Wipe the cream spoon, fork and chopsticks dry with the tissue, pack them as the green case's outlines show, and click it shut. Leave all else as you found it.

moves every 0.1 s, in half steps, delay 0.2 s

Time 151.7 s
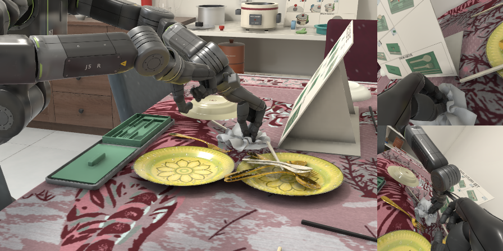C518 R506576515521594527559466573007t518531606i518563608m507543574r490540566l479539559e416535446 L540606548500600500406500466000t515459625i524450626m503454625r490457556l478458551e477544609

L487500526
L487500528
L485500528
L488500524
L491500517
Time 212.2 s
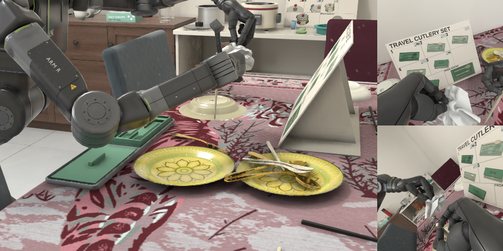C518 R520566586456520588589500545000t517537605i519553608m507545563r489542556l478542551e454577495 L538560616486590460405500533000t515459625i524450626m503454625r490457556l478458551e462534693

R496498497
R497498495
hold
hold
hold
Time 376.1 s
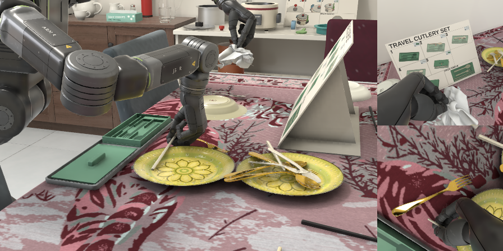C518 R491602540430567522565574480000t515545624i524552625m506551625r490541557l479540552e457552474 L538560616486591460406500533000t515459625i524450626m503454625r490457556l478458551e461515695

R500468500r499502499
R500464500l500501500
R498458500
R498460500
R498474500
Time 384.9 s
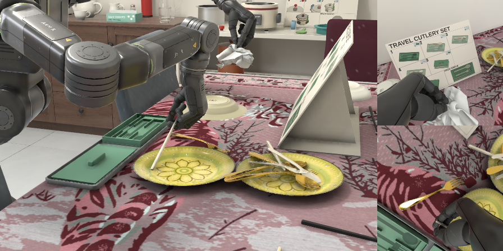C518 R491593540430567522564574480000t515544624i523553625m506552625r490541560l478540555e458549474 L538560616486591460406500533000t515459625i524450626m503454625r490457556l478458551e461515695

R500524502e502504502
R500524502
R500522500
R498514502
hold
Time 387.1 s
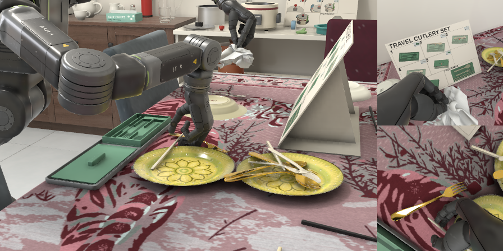C518 R496601539433570526569571485022t515528624i524565625m506565625r490540566l479539560e456551472 L538560616486591460406500533000t515459625i524450626m503454625r490457556l478458551e461515695

R507460497493502481500
R505450497493502472500
R503448496491502468500
R505446497490502468500
R505450497491502470500
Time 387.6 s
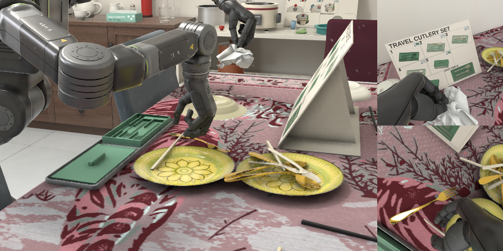C518 R499593538446581523579559481022t515528624i524565625m506565625r490540566l479539560e455546469 L538560616486591460406500533000t515459625i524450626m503454625r490457556l478458551e461515695

R502466498495502481500
hold
hold
R498498500500500500500
R498498500
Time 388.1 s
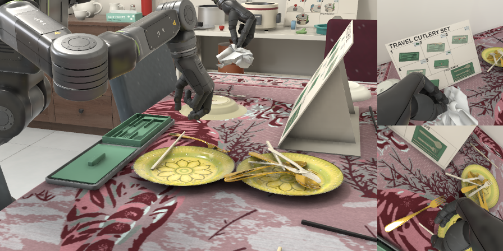C518 R500585537461590519587543477022t515528624i524565625m506565625r490540566l479539560e455544467 L538560616486591460406500533000t515459625i524450626m503454625r490457556l478458551e461515695

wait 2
Rt500497501i500505501m500498499
Rt499486503i498517503m499487489
Rt499472502i497528502m499481473
Rt500467499i494531499m500483460
Rt501472496i495525496m501491466
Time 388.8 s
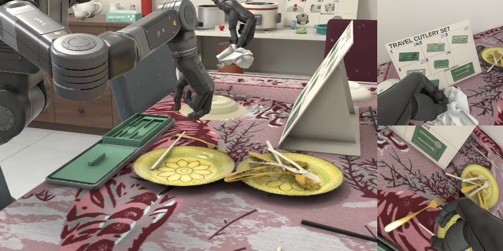C518 R500585537461590519587543477031t515521626i523576628m505557619r490540566l479539560e455544467 L538560616486591460406500533000t515459625i524450626m503454625r490457556l478458551e461515695

Ri495514496m501497478
hold
Rm500500495
Rm500500497
hold
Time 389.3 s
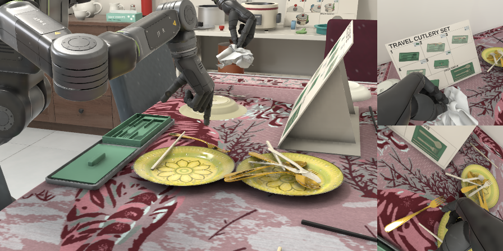C518 R500585537461590519587543477071t515488623i516604624m506543577r490540566l479539560e455544467 L538560616486591460406500533000t515459625i524450626m503454625r490457556l478458551e461515695

hold
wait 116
R496498497498500498500t500503501i500499500
R489502484495502493500t500512501i500494501
R481508470492504486500t500516501i500489501
R476510463491504482500t499514498i499491500
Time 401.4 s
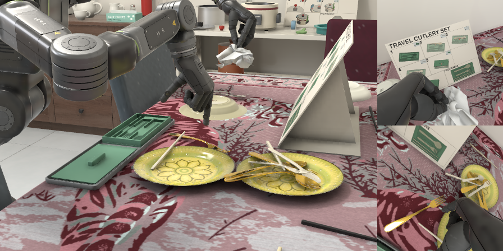C518 R499585536463591518588541476065t516491624i516600626m506543574r490540566l479539560e454544466 L538560616486591460406500533000t515459625i524450626m503454625r490457556l478458551e461515695

R476508463489504480500t499511492
R476510463489504480500t500513484i499493491e463490471
R476510463489504482500t501510485i500490486
R476510461489504482500t501510490i501489483
R476512461491504482500t502511496i502490489
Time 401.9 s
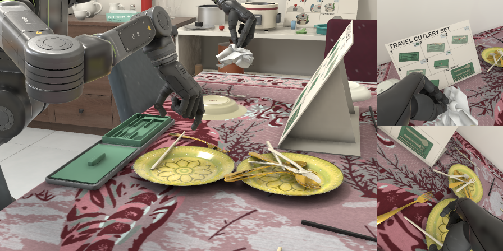C518 R494588526480597510592523469034t516514611i515584619m506543574r490540566l479539560e444542458 L538560616486591460406500533000t515459625i524450626m503454625r490457556l478458551e461515695

R476512461491506482500t501510498i502490495
R473516461489506482500t501511499i501490499
R474518463489504482500t500506500i501492500
R475520467492502486500t499496500i500499499l500500499
R477524471496502491500t499492500i500498500l501500500
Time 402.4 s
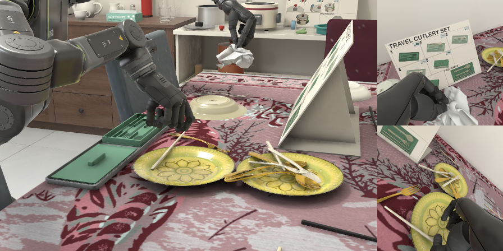C518 R489593515496600502593504464012t517529606i517568608m506543574r490540566l479539560e432541452 L538560616486591460406500533000t515459625i524450626m503454625r490457556l478458551e461515695

R480530474t500498500i500496500
R480534474
R480536474t501504500
R485522483t501504500i500499500
R493508495t501504500
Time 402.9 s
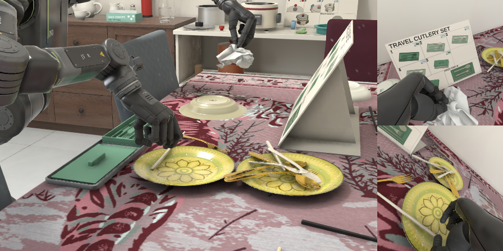C518 R484601508500600500593500463013t517526607i518564608m506543574r490540566l479539560e423540448 L538560616486591460406500533000t515459625i524450626m503454625r490457556l478458551e461515695

Rt500500499i500498499
Rt500503498i501495498m500500498r500501498l500500498
Rt500499500i500499500m500500501r500501500l499500500
Rt500503499i500498499m500500499r500500499l500500499
Rt500501501i499502501m500500501r500500501l500500501
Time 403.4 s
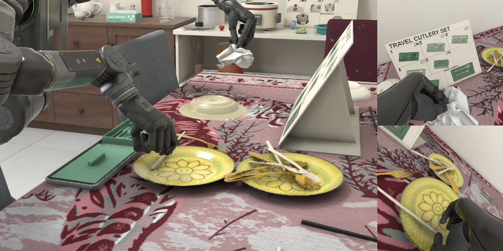C518 R483602507500600500593500463008t517529606i518562607m506543574r490540565l478539559e422540448 L538560616486591460406500533000t515459625i524450626m503454625r490457556l478458551e461515695

hold
Ri500502501
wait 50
R499508504
R499518506
R499522506
R501520506
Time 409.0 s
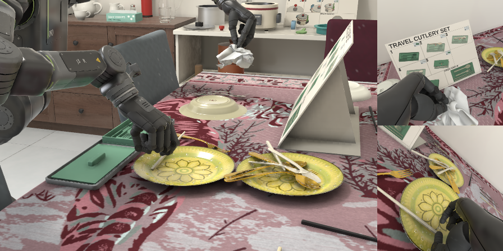C518 R483604508500600500593500463008t517531606i518564608m506543574r490540566l479539560e422541448 L538560616486591460406500533000t515459625i524450626m503454625r490457556l478458551e461515695

R501516504
R500514502
R498512502
R498512502t500499500
R498508500
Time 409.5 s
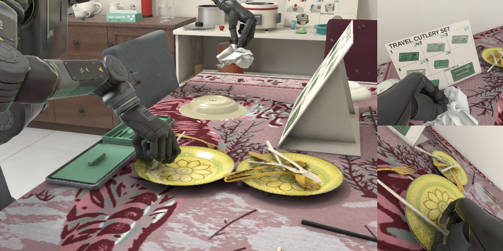C518 R484608509500600500593500463008t517531606i518564608m506543574r490540566l479539560e423544449 L538560616486591460406500533000t515459625i524450626m503454625r490457556l478458551e461515695

hold
hold
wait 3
Rt500505500i500495500
hold
Ri500495500
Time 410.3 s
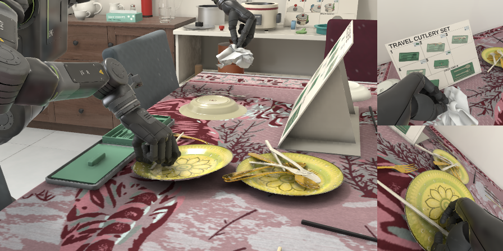C518 R484609509500600500593500463008t517530606i518564608m506543574r490540566l479539560e423544450 L538560616486591460406500533000t515459625i524450626m503454625r490457556l478458551e461515695

Ri501495500
Ri501495500
Rt501502500i501495500
Rt501503500i501495499
Rt500503500
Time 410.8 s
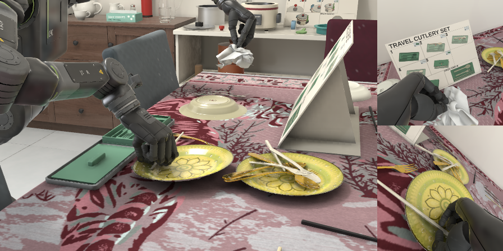C518 R484609509500600500593500463000t517535606i519556608m506543574r490540566l479539560e423544449 L538560616486591460406500533000t515459625i524450626m503454625r490457556l478458551e461515695

Rt501500500i500499499
Rt501502498i500497498m500500499r500500499l500500499
Rt501504498i500495497m500500497r500500497l501500497
hold
Rm500500497r500500497
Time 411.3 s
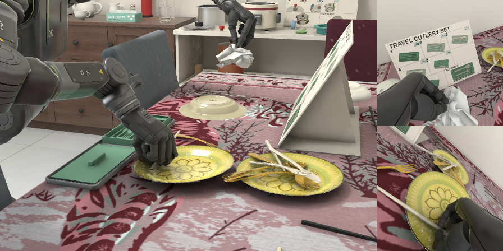C518 R484609509500600500593500463000t517536606i519554608m506543573r490540565l479539559e423544449 L538560616486591460406500533000t515459625i524450626m503454625r490457556l478458551e461515695

Ri501495497m500500497r500500497l501501497
Rm500500497
Rm500500497r500500497
Rm500500497r500500497l500500498
hold
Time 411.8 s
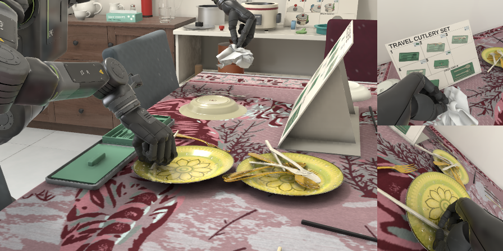C518 R484609509500600500593500463000t517536606i519553608m506543568r490540561l479540555e423544449 L538560616486591460406500533000t515459625i524450626m503454625r490457556l478458551e461515695

Rm500500497r500501497l500500498
hold
R498498500
R498492500m500501498r499501499l500501499
R498484502
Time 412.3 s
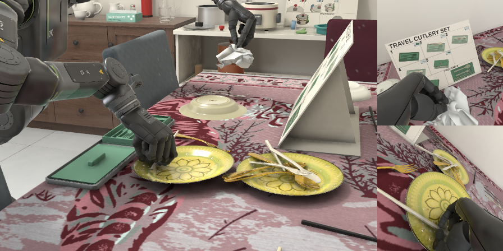C518 R484609509500600500593500463000t517536606i519553608m506543564r490541557l479540552e423544449 L538560616486591460406500533000t515459625i524450626m503454625r490457556l478458551e461515695

R498476502
R498468500m500501500r500502499l500501499
R498464500
R498458502
R498452500e503476496
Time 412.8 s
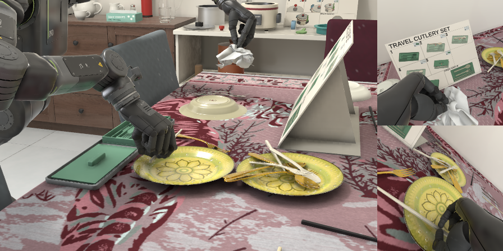C518 R484603509500600500593500463000t517536606i519553608m506545563r490543556l478542551e423542449 L538560616486591460406500533000t515459625i524450626m503454625r490457556l478458551e461515695

R498460500
hold
hold
hold
hold
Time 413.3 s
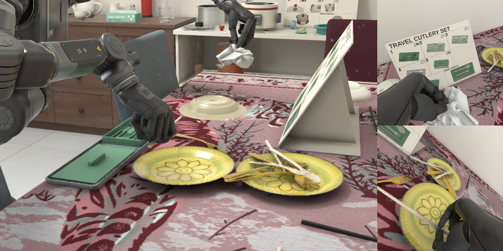C518 R484596509500600500593500463000t517536606i519553608m506545563r490543556l478542550e423538448 L538560616486591460406500533000t515459625i524450626m503454625r490457556l478458551e461515695

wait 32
Rt499504498
hold
hold
hold
hold
hold
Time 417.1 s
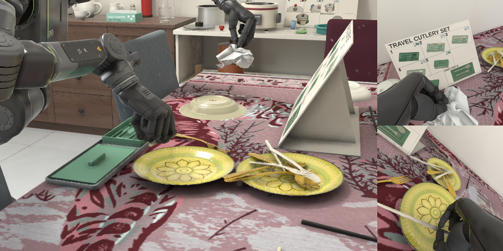C518 R484596509500600500593500463000t516536606i519553608m506545563r490543556l478542550e423538448 L538560616486591460406500533000t515459625i524450626m503454625r490457556l478458551e461515695

hold
hold
hold
hold
hold
hold
hold
hold
hold
hold
hold
hold
hold
Rt501505498i501495497
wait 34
Rt502505498
hold
hold
hold
hold
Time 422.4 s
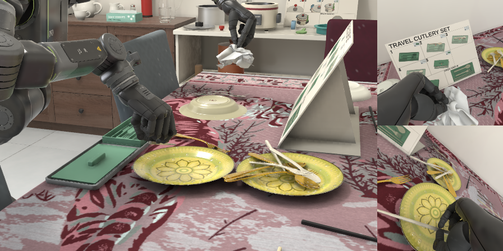C518 R484596509500600500593500463000t517536606i519553608m506545563r490543556l478542550e423538448 L538560616486591460406500533000t515459625i524450626m503454625r490457556l478458551e461515695

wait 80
Rt502505497i501496498
hold
hold
hold
hold
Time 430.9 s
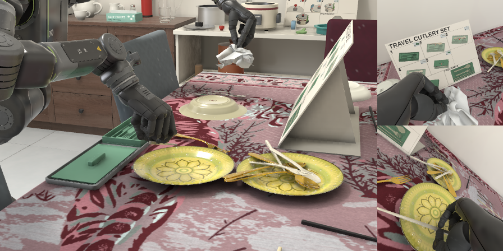C518 R484596509500600500593500463000t517536606i519553608m506545563r490543556l478542550e423538448 L538560616486591460406500533000t515459625i524450626m503454625r490457556l478458551e461515695

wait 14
R493498482500498500500
R487500461500494500500
R484500452500494500500
R483502450500494500500
R484502452500492500500
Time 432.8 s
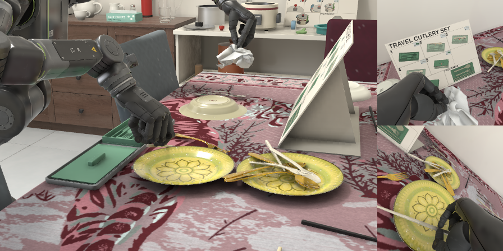C518 R482597502500600500594500466000t518536606i519553608m506545563r490543556l478542550e415533445 L538560616486591460406500533000t515459625i524450626m503454625r490457556l478458551e461515695

R486502453500492500500
R487504457499496504500
R487506461498498510500
R490506466495500519500
R493508468490502531500
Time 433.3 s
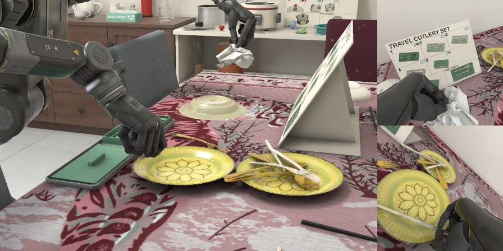C518 R478598490497600499596503471000t518536606i519553608m506545563r490543556l478542550e403525443 L538560616486591460406500533000t515459625i524450626m503454625r490457556l478458551e461515695

R496508475489502537500
R496510479491502537500
R497508483493504537500
R497508485498504536500
R498506487504506535500
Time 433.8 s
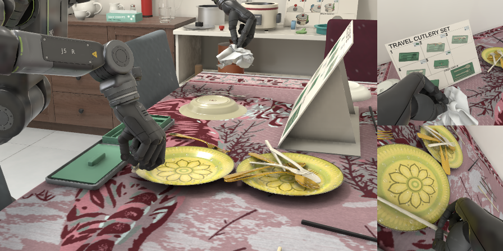C518 R476601483466594493590530468000t518536606i519553608m506545563r490543556l478542550e411529444 L538560616486591460406500533000t515459625i524450626m503454625r490457556l478458551e461515695

R496506489508506536500
R497504491510506534500t500504498i501495497
R499504492512506535500
R499504494512508535500
R499504496512508535500
